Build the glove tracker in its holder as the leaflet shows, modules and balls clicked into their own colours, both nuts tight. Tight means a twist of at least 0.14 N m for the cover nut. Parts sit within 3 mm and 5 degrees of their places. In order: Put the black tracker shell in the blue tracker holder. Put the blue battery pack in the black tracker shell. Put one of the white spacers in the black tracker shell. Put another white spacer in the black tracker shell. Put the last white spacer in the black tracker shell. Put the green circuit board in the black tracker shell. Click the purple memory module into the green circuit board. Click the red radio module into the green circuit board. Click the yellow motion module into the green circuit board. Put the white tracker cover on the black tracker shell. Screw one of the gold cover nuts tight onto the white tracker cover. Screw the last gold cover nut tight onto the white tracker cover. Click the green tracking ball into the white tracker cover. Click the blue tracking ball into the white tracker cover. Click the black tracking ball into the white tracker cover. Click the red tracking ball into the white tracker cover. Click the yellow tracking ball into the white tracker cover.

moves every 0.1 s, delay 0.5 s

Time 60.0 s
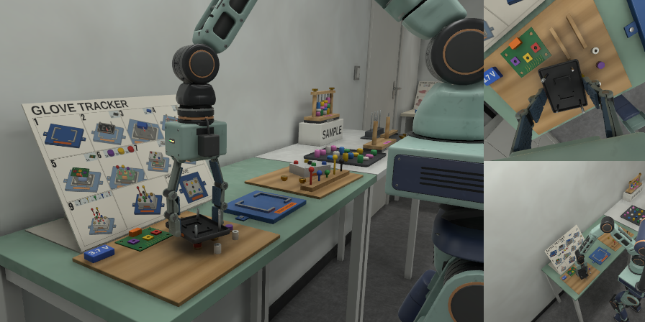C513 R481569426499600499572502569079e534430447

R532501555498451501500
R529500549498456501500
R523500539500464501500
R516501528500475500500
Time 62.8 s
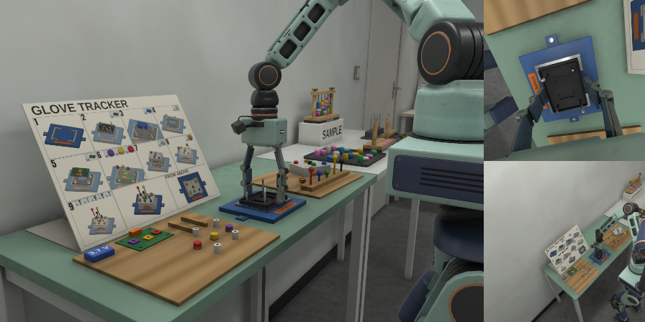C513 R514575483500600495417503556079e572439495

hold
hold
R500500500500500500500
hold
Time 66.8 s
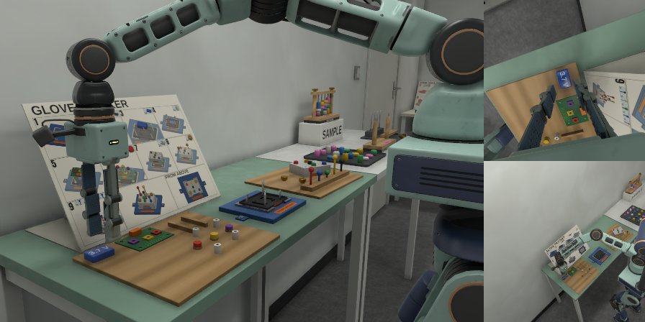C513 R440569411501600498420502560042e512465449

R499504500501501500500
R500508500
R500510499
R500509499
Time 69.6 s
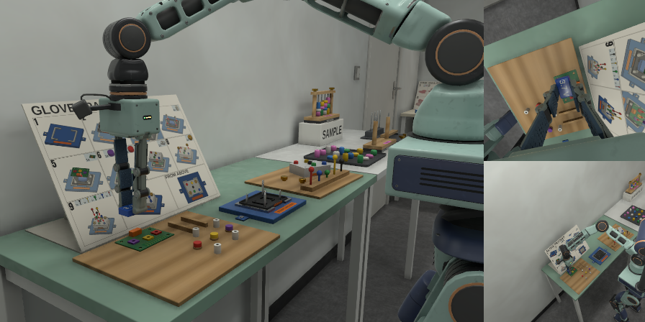C513 R453559425499600497420501560027e522452461

R543500541499499498500
R543501541498499498500
R542501540498499498500
R542500540498499498500
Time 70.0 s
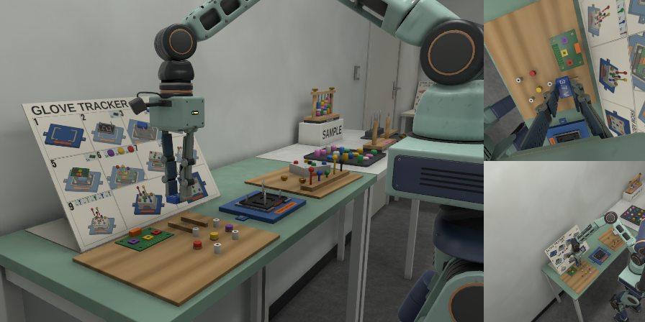C513 R471559443500600494419504559027e537443475

R543500541e541496516
R540500538499499499500
R536501534499499499500
R526505526499499498500
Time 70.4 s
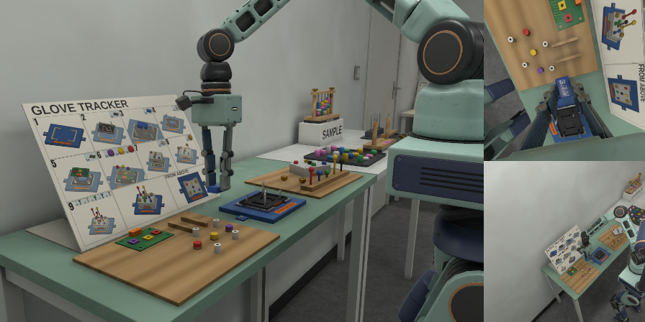C513 R489559461502600491418506558027e555438486

R517511516
R508519508
R502525503500500500500
R500521501
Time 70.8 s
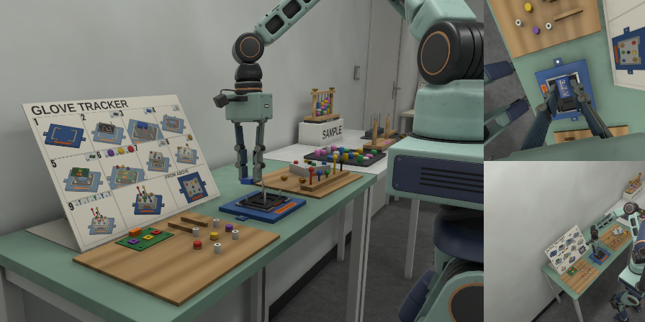C513 R507559478502599489418508556027e572435492

R500512500
R500505499
hold
hold
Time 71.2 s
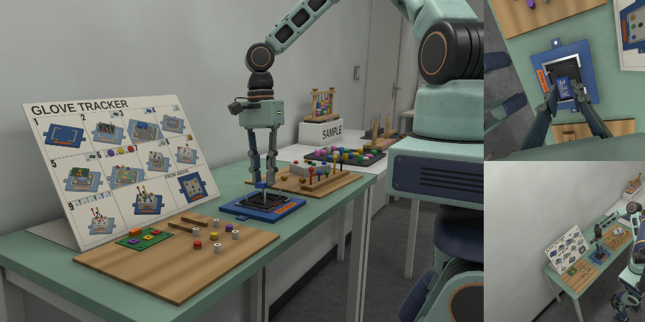C513 R513566484504599488417510555027e578437496

R500500500
hold
hold
hold
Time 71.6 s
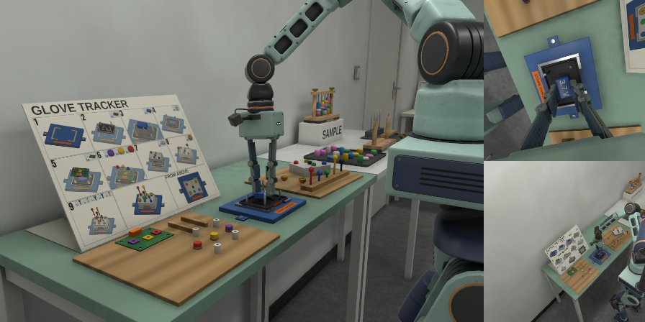C513 R513571484504599488417510556027e575441498

R500500499
R500501499
R500501498
R500502498
R500503499
R500503501
R500501502
R500501501502500501500e502499500
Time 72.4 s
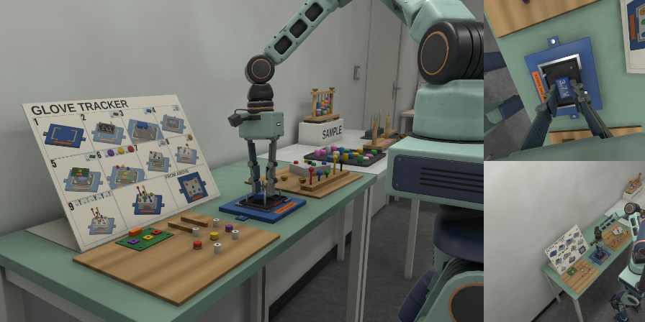C513 R513571484504599488417510556027e575441498

R500502499506500503500e498492493
R501503499508500503500
R500503498506500503500
R500502499504500502500
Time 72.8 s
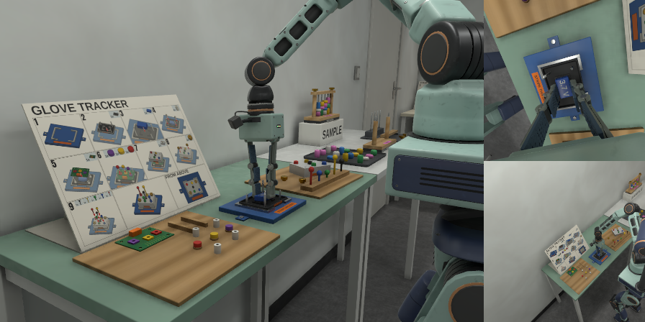C513 R513572484504599488417510556027e574441498

hold
hold
R500502500499500499515
R500502500500500499510
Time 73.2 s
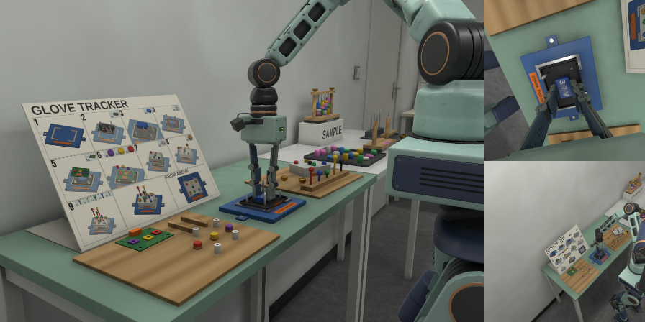C513 R514573484501600496417503556027e573438495

R500501500
R501500500500500500500
hold
R500495500
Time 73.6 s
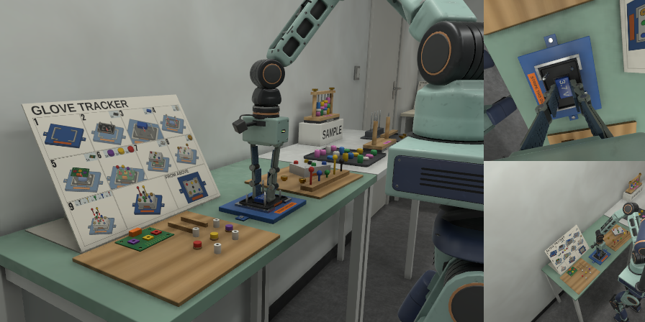C513 R514573483499600499417499556027e572436493

R500488499
R500477499
R499470497500501500489
R497476489500506500500
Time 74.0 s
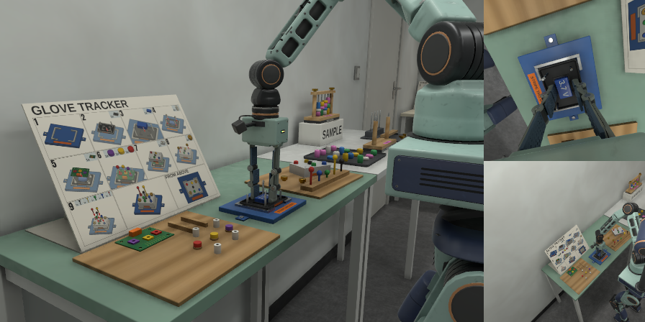C513 R514574483499600499417500556037e571437493

R494487478500511500500
R488495464500519500500
R484499453500525500500
R482500445500528500500
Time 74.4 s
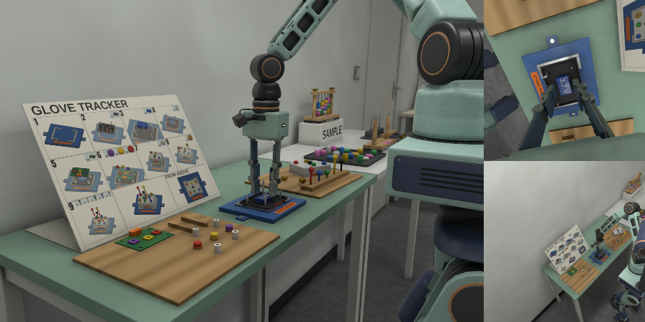C513 R514568483499600499417500556037e574433491

R482500442500530500500e466492469
R482502443499530500500
R482507445499529501500
R484516450499526501500
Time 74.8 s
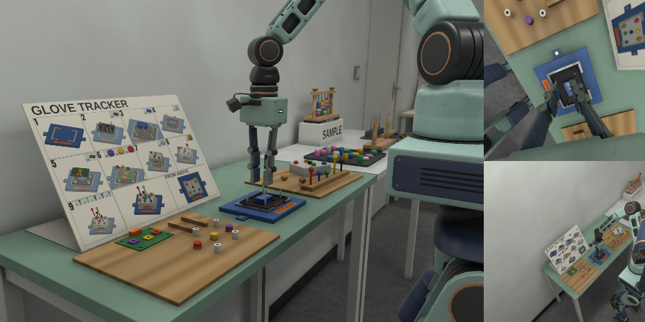C513 R511561474498600499428499569026e572427483

R487522459500521501500
R491520474500514501500
R496513487499507500500
R499506496
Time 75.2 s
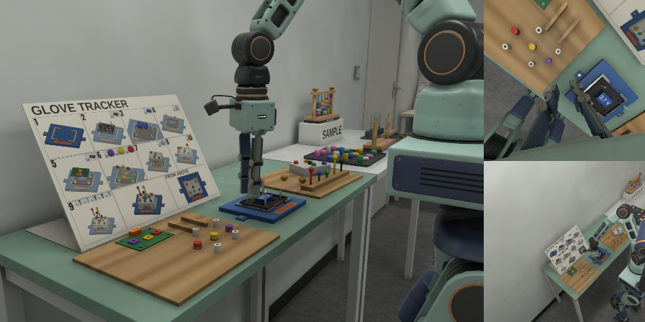C513 R503561450499600500464500593026e557423470

hold
R500501500500500501500
hold
R500500500
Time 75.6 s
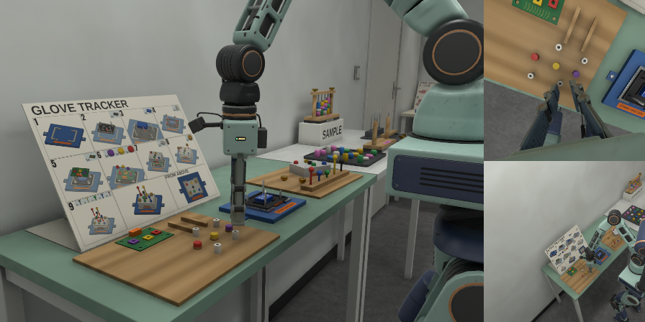C513 R498569432498600501494499600026e542426457

hold
hold
R499504500499500499500
R498508500
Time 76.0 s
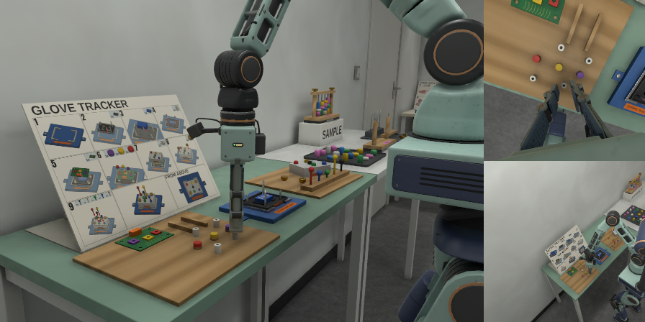C513 R498571431498600500497500600026e541428456

R498509500
R499508499
hold
hold
hold
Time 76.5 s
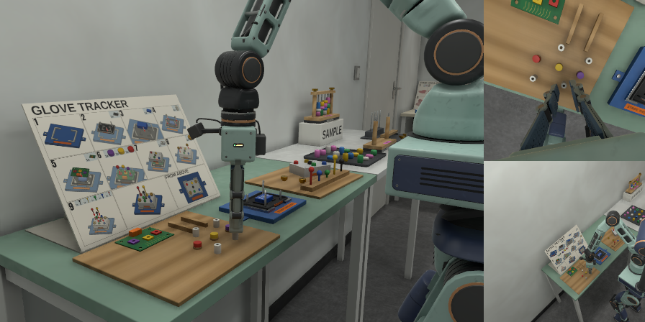C513 R498572431498600499497501600026e540428457

R500500500500500500474
R500501500
hold
hold
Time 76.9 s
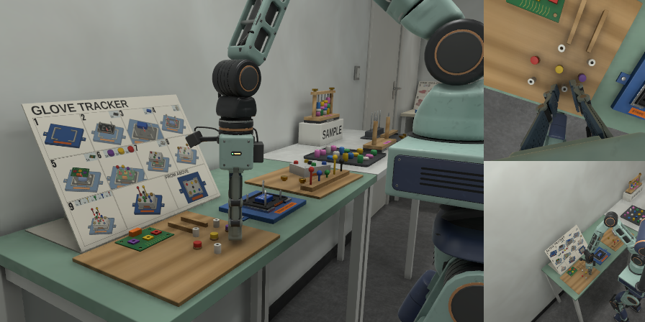C513 R497575430499600499497501600026e538430457

hold
hold
hold
hold
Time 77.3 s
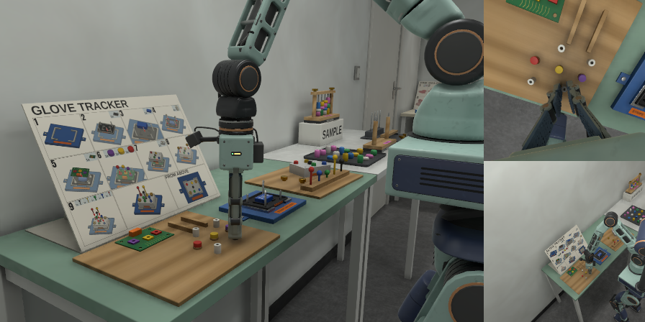C513 R497575430499600499497501600012e538430457

R500496500
R501490501
R503478506500504500500
R506469513500508500500e529482509
R510468525500515500500e535480510
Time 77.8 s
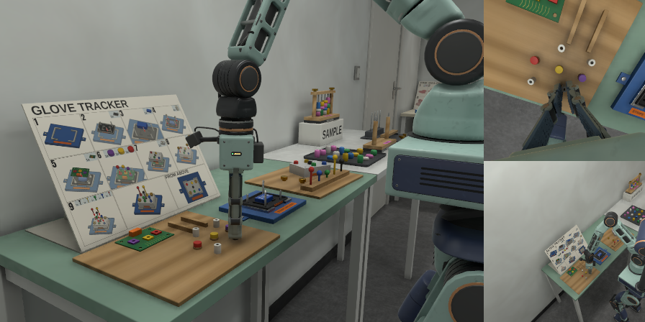C513 R497575430499600499497501600011e538430457

R516474537499523499500
R519485544499528499500
R520495547500530499500
R519500547501530500500
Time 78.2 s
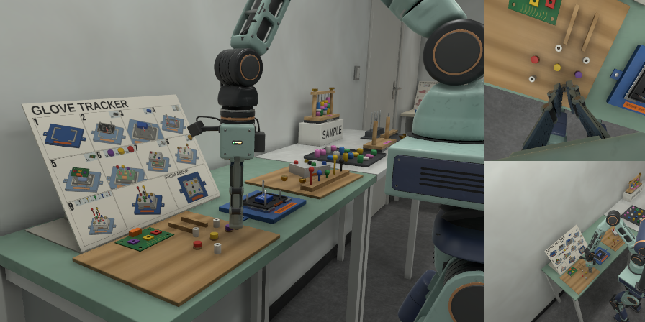C513 R498568432498600499501501600011e542427457

R519501546501529500500
R518500542500526500500
R514501534500521500500
R509504522501514500500
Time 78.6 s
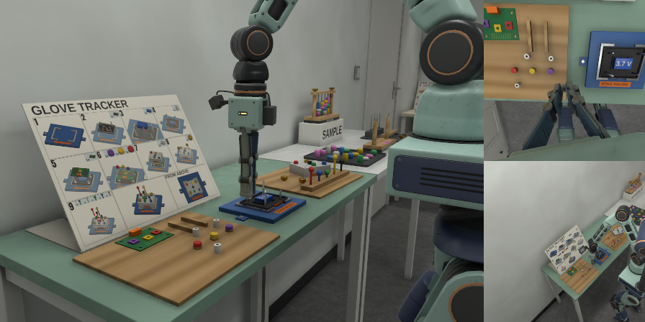C513 R504559449498600499535502594011e556419461

R504507510501507499500
R501506503
hold
hold
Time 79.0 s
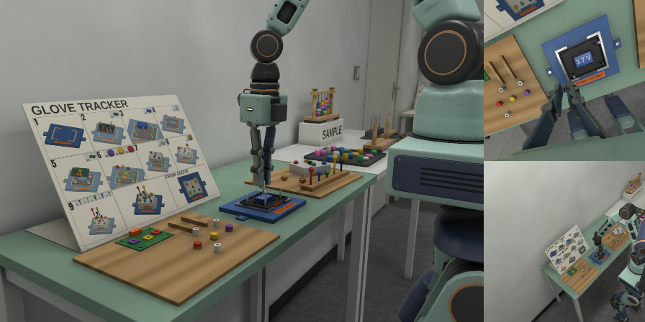C513 R512559468498600499570502572011e564417464

R500500500
hold
hold
hold
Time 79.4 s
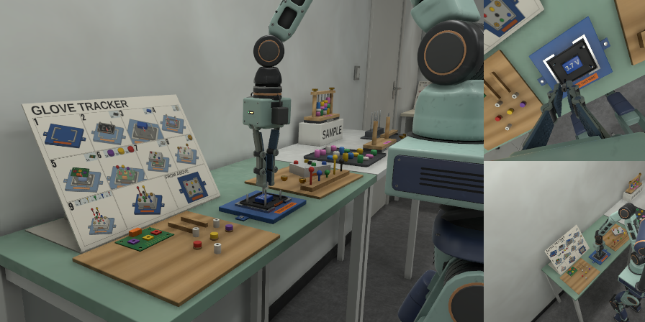C513 R514562472499600500576501565011e563418466

R500501501
R500503501
R500504501
R500504500
R500505500
R500505500
R500505500
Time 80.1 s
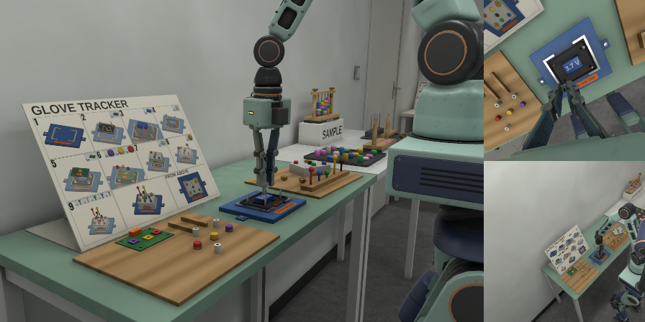C513 R514562472499600500576501565011e563418466

R500505500
R500505500
R500505500
R500505500
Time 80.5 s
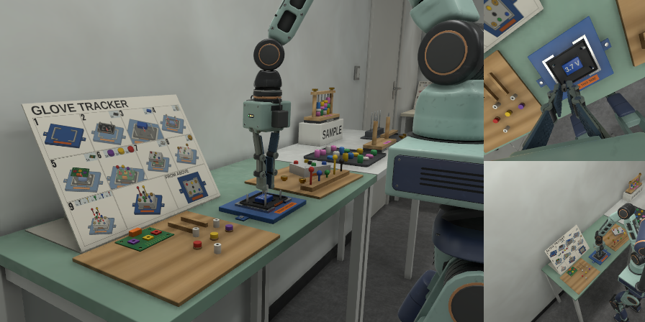C513 R514564472499600500576501565011e562419466

R500505500
R500505500
R500505500500500501500
R500505500e498503504
